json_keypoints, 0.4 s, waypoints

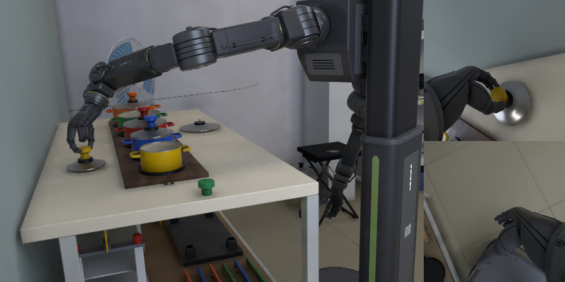R 276 -276 442, 27 72 -64, 10 -68 -73, 81, tips 13 -10 103, 18 89 104, 3 90 105, -11 90 102, -24 88 86. L 446 681 909, 0 -1 -100, 17 -98 0, 29, tips 13 -18 104, 20 -59 105, 5 -60 105, -8 -34 54, -18 -33 49. Base. Camera -590 1228 1177, 69 -69 -24, -72 -70 -6
{"right": {"points": [243.5, -362.8, 517.8, 270.8, -241.9, 478.3, 280.5, -309.9, 404.8], "thumb": [12.5, -10.4, 103.3], "index": [17.7, 89.0, 104.3], "middle": [3.3, 89.7, 105.3], "ring": [-10.5, 89.9, 102.2], "little": [-23.7, 87.9, 85.7]}, "left": {"points": [446.2, 682.0, 1028.6, 450.0, 657.3, 908.7, 441.4, 705.5, 908.5], "thumb": [12.8, -17.9, 104.4], "index": [19.9, -59.2, 105.3], "middle": [5.2, -59.8, 105.1], "ring": [-8.2, -33.6, 54.1], "little": [-17.7, -33.1, 48.9]}, "base": [0.0, 0.0, 0.000]}

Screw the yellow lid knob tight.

{"right": {"points": [243.7, -362.8, 517.7, 271.1, -241.8, 478.3, 280.9, -309.8, 404.8], "index": [17.8, 89.0, 104.3], "ring": [-10.6, 89.9, 102.2]}, "left": {"points": [446.1, 681.6, 1026.8, 446.2, 665.3, 906.8, 445.3, 698.6, 906.9], "thumb": [14.8, -40.2, 98.3], "index": [18.9, -47.2, 102.3], "middle": [4.9, -46.8, 101.1], "ring": [-8.1, -33.6, 50.7], "little": [-17.7, -33.1, 46.6]}, "base": [0.1, -0.1, 0.000]}
